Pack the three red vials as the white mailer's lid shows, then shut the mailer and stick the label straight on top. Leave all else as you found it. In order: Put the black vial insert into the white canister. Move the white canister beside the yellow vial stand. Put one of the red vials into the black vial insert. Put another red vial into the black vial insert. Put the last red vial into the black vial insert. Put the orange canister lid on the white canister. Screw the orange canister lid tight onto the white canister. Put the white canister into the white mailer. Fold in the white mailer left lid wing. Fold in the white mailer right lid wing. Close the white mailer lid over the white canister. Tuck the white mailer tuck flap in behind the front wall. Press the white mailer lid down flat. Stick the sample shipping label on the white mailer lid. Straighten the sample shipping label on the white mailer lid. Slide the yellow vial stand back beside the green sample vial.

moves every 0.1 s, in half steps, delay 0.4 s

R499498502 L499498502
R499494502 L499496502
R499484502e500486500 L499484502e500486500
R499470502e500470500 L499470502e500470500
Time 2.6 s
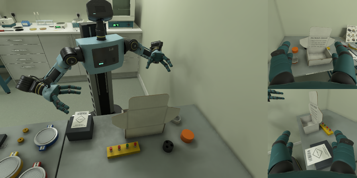C537 R427617379594532491487510401112t519434631i519566631m481566631r481434631e352646441 L539595432497519402401488501112t519566631i519434631m481434631r481566631e552632544

R499452502e500454500 L499452502e500454500
R499438502e498444495 L498438504e503442497
R499434502e498440495 L498434504e506438496
R499438502e499442497 L499438502e503440497
R499440502e501444498 L499440502e503442499
R499442502e500444500 L499442502e500444500
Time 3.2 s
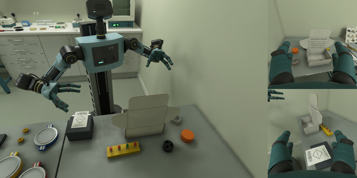C537 R427613379594532491487510401112t519434631i519566631m481566631r481434631e352642441 L539591431497519402401488501112t519566631i519434631m481434631r481566631e553628544

R499444502e500444500 L499444502e499444502
R499444502e499444502 L499444502e499444502
R499442502e500444500 L499442502e500444500
R501444503e500444500 L499442502e500444500
R501444503e502446501 L501444503e497446501
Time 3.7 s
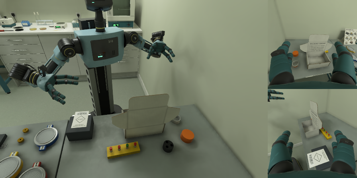C537 R427601379594532491487510401112t519434631i519566631m481566631r481434631e352630440 L539578432497519402401488501112t519566631i519434631m481434631r481566631e553616544

R499454502e501448507 L501454503e493452506
R498466504e501460507 L500466504e493464506
R498482504e501476507 L498482504
hold
hold
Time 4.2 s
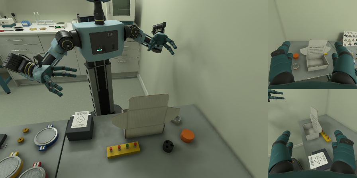C537 R427589379594532491487510401112t519434631i519566631m481566631r481434631e352618440 L539567431497519402401488501112t519566631i519434631m481434631r481566631e553604544

hold
L499498502
B506500494
B517500481
B531500465
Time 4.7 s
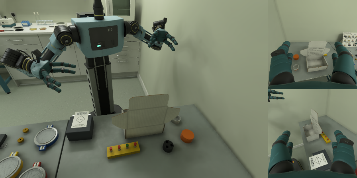C537 R427585379594532491487510401112t519434631i519566631m481566631r481434631e353613441 L539563432497519402401488501112t519566631i519434631m481434631r481566631e552600544

B543500452
B552500444
B555499440
B553499441
B547499447
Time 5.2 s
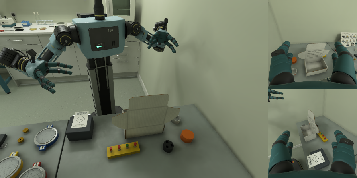C537 R422585374593532484480509402112t519434631i519566631m481566631r481434631e353613440 L537562420490519402401488508112t519566631i519434631m481434631r481566631e557600534

B537500458
B524500473
R499496508 B510500488
hold
hold
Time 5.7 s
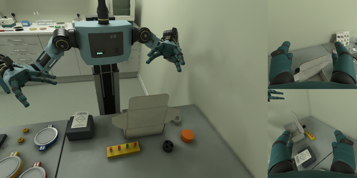C537 R409585355588533466461510408112t519434631i519566631m481566631r481434631e354613436 L531563376471519406405488527112t519566631i519434631m481434631r481566631e573600486

hold
hold
hold
hold
hold
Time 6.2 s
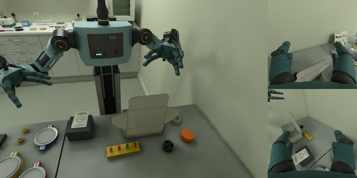C537 R406585354587532463458510410112t519434631i519566631m481566631r481434631e354614435 L528562372468519407405488530112t519566631i519434631m481434631r481566631e575600475

hold
hold
hold
hold
L498498502500500502500
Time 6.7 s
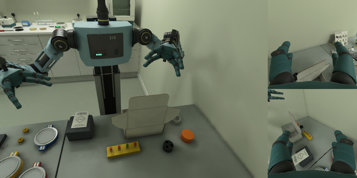C537 R406585353587532463458510410112t519434631i519566631m481566631r481434631e354613434 L529562371468519407405488530112t519566631i519434631m481434631r481566631e575600474

L491498505503504508500
L479496506506508521500e502498496
L463494508511516540500e503494494
L446488512519522559500e505492493
L434480516527528578500e505492491
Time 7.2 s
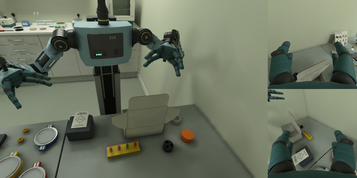C537 R406585353587532463458510410112t519434631i519566631m481566631r481434631e354613434 L529562371468519407406487530112t519566631i519434631m481434631r481566631e575600474

L425470523537532595500e506490487
L422458527549538611500e506488485
L426444531561542626500e506486483
L436430531576546640500e506484481
L452418526589548650500e508484481
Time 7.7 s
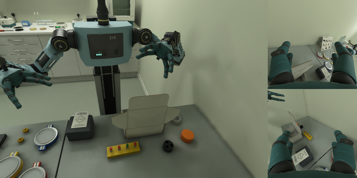C537 R406585353587532463458510410112t519434631i519566631m481566631r481434631e354613434 L519560372450515415421452538112t519566631i519434631m481434631r481566631e576599473

L476408517604550658500e509482479
L500404502615554665500e507482479
L526406481626556670500e507482479
L549418458636556674500e507480479
L570440436642558676500e506480481
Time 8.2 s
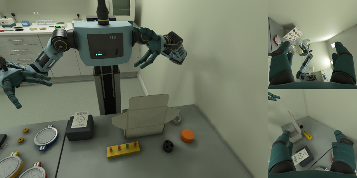C537 R406585353587532463458510410112t519434631i519566631m481566631r481434631e354613434 L505547378424490436504401510112t519566631i519434631m481434631r481566631e577595470

L584466418644556677500
L590498406644554677500
L589530400642550672500
L582560401639544670500
L571584410633536663500
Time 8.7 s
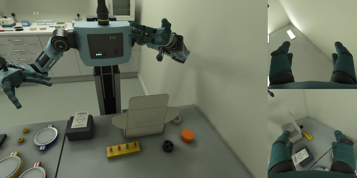C537 R406585353587532463458510410112t519434631i519566631m481566631r481434631e354613434 L512530371435456438571494430112t519566631i519434631m481434631r481566631e579591466

L557602424626528654500
L541610441619520645500
L527612459611514632500e505484495
L515604476600510619500e504486497
L505594489588506603500e504482497
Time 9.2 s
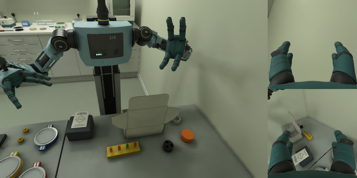C537 R406585353587532463458510410112t519434631i519566631m481566631r481434631e354613435 L530539351461469413482595474112t519566631i519434631m481434631r481566631e581585463

L500580498576504588500e502486496
L495562505564502570500e502488496
L495546507548500552500e502490498
L495530507534500534500
L497516506518500518500
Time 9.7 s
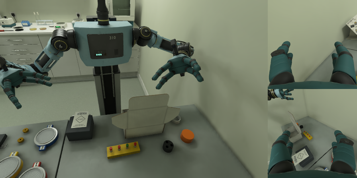C537 R406585353587532463458510410112t519434631i519566631m481566631r481434631e354613434 L535561343465505406415540534112t519566631i519434631m481434631r481566631e581582462

hold
L500500504502500502500
hold
hold
hold
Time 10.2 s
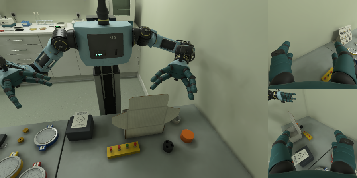C537 R406585353587532463458510410112t519434631i519566631m481566631r481434631e354613435 L534570344461520410408501540112t519566631i519434631m481434631r481566631e582580462

hold
hold
L500498504
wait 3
L504514498502502496500t500493500i500507500m500507500r500493500
L509532493507506495500t500488500i500512500m500512500r500488500
L518566486513512490500t500488500i500512500m500512500r500488500
L528598483518518484500t500489500i500511500m500511500r500489500
L534624486522524481500t500489500i500511500m500511500r500489500
L535638490523528479500t500490500i500511500m500511500r500489500
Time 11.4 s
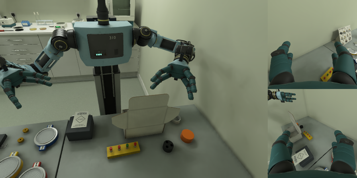C537 R406585353587532463458510410112t519434631i519566631m481566631r481434631e354613435 L534570344461521410408500540112t519564631i519435631m481435631r481565631e582580462

L532644498525532477500t500496500i500506500m500506500r500494500
L528648503525536477500t500485499i500524498m500524498r500476498
L525648509525540477500t500496500i500505500m500505500r500495500
L523648511525542479500t500483498i500524496m500524496r500476496
L523648513525544479500t500506500i500492500m500492500r500508500
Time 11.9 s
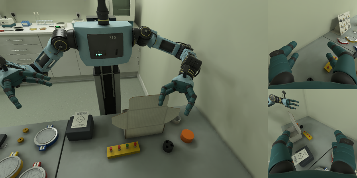C537 R406585353587532463458510410112t519434631i519566631m481566631r481434631e354613434 L539590341453536420415504552077t519546631i519453631m481453631r481547631e580585459

L522648515525544479500
L524644517523542479500
L524634519521536480500
L520608519516528484500t500501500
L514576516512520487500
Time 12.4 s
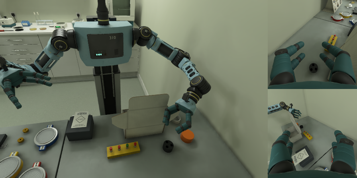C537 R406585353587532463458510410112t519434631i519566631m481566631r481434631e354613435 L544621343440556443433504574044t519532631i519472630m481472630r481528630e575593451

L509542511
L505518507
hold
hold
hold
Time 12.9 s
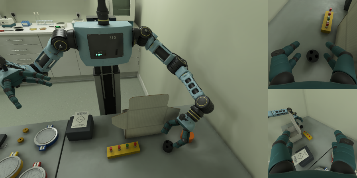C537 R406585353587532463458510410112t519434631i519566631m481566631r481434631e354613435 L548647347436569467454500589068t519542631i519459631m481459631r481541631e567597439

L496510500
L490522497e491500489
L487538494
L487544494
L488542497
L494532499
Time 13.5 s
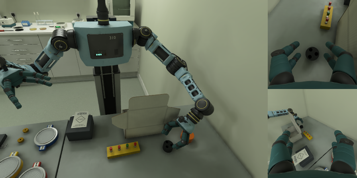C537 R406585353587532463458510410112t519434631i519566631m481566631r481434631e354613435 L549649347437571469456500590068t519542631i519458631m481458631r481542631e566597438

L498518502
hold
L500502502
Lt500494500i500506500m500506500r500494500
Lt500488500i500512500m500512500r500488500
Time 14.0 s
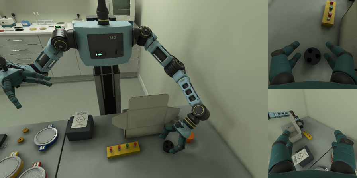C537 R406585353587532463458510410112t519434631i519566631m481566631r481434631e354613435 L547657346436571469456500590068t519542631i519458631m481458631r481542631e562599435

Lt500492500i500507500m500507500r500493500
Lt500491499i500514498m500514498r500486498
Lt500496500i500504500m500504500r500496500
Lt500489498i500517497m500517497r500483497
Lt500480494i500528490m500532489r500468489
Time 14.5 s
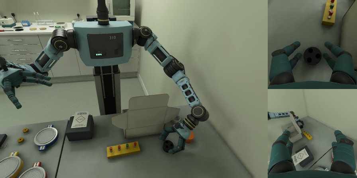C537 R406585353587532463458510410112t519434631i519566631m481566631r481434631e354613435 L547659346437571469456500590058t519537631i519463631m481463631r481537631e562599434

Lt500502501i500497501m500502500r500498500
hold
Lt500512503
Lm500503500r500497500
Lm500504500r500496500
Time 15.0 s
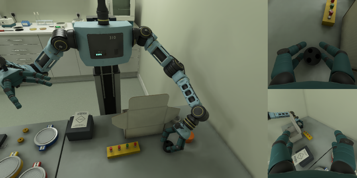C537 R406585353587532463458510410112t519434631i519566631m481566631r481434631e354613435 L547659346437571469456500590023t519521629i519482629m481470631r481530631e562599434

hold
L500492502
L500482502m500505499r500495499
L510472503
L526468503500498502500m500506499r500494499
L558460507498496504500
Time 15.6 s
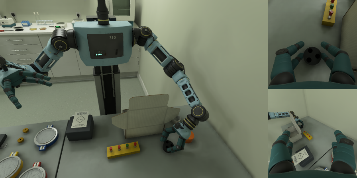C537 R406585353587532463458510410112t519434631i519566631m481566631r481434631e354613435 L547659346437571469456500590042t519529631i519471631m481468632r481532632e562599434

L591450513497494506500m500506499r500494499
L613440530498492502500m500507499r500493499
L620438557500492498500
L598448586501492492500
L561470616503494488500m500508498r500492498e573480630
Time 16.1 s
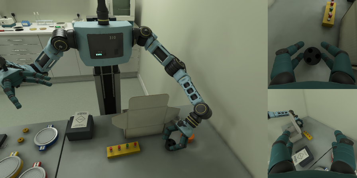C537 R406585353587532463458510410112t519434631i519566631m481566631r481434631e354613435 L550654346436570468455500589042t519529631i519471631m481469631r481531631e563597435

L510496630503494490500
L460516628502494496500
L429524608502494504500r500492499
L422520577499492508500m500509499r500491499
L440512545499492510500
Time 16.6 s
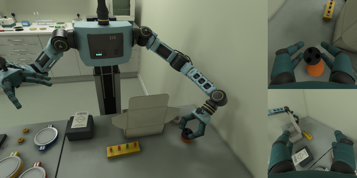C537 R406585353587532463458510410112t519434631i519566631m481566631r481434631e354613435 L571643357440572464450501586042t519529631i519471631m481469631r481531631e573592447

L465506522
L485502508m500510498
Lr500490498
hold
Lm500510498
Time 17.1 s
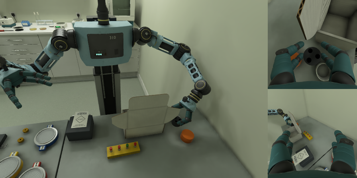C537 R406585354587532463458510410112t519434631i519566631m481566631r481434631e354613434 L561647377442572461445501584042t519529631i519471631m481469631r481531631e581587471

Lm500511498r500489498
L501500508
L506500517
L516502532
L525504545m500512498r500488498
L531508556
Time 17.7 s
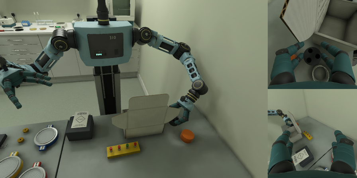C537 R406585353587532463458510410112t519434631i519566631m481566631r481434631e354613434 L560647378441571461444500583042t519529631i519471631m481469631r481531631e581587472

L533510560
L530510556
L523510545m500513498r500487498
L515510530
L506510517
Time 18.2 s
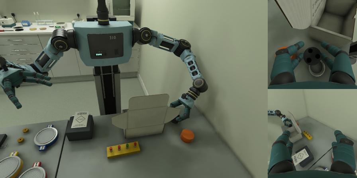C537 R406585353587532463458510410112t519434631i519566631m481566631r481434631e354613435 L564648385441571460444500583042t519529631i519471631m481469631r481531631e582583477

L503506508
Lr500486498
Lm500514497
Lr500486497
hold
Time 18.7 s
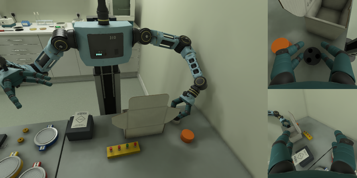C537 R406585353587532463458510410112t519434631i519566631m481566631r481434631e354613434 L568650393441570460444500583042t519529631i519471631m481469631r481531631e583578481

hold
L498502502m500515497r500486497
L498506502
L498510502r500485497
L500512502r500485496
L500514502m500516497
L500514502
L498516502
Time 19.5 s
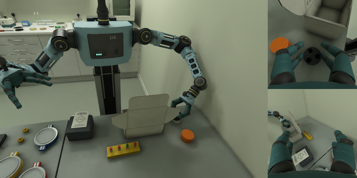C537 R406585353587532463458510410112t519434631i519566631m481566631r481434631e354613434 L568651393441570461444500583042t519529631i519471631m481469631r481531632e582579481

L498514500
L500514502m500517496r500485496
L500514502
L500512502r500484496
hold
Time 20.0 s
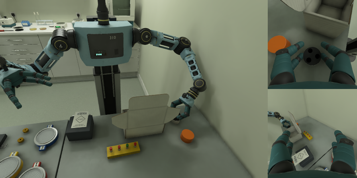C537 R406585353587532463458510410112t519434631i519566631m481566631r481434631e354613434 L568654393441570461444500583042t519529631i519471631m481469631r481530631e582581480

Lm500518496
L500502502
hold
hold
Lt500507500i500492500m500511497r500491498
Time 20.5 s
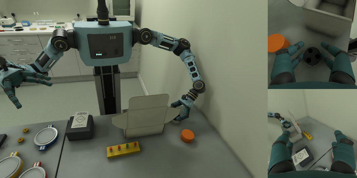C537 R406585353587532463458510410112t519434631i519566631m481566631r481434631e354613434 L568657393441570460444500583042t519529631i519471631m481469631r481530631e582583480

Lt500516500i500484500m500501499r500501500
Lm500498499r500503500
Lm500496500r500505500
Lm500494500r500507500
Lm500492500r500508500
Lm500491500r500508500
Lm500492500r500507500
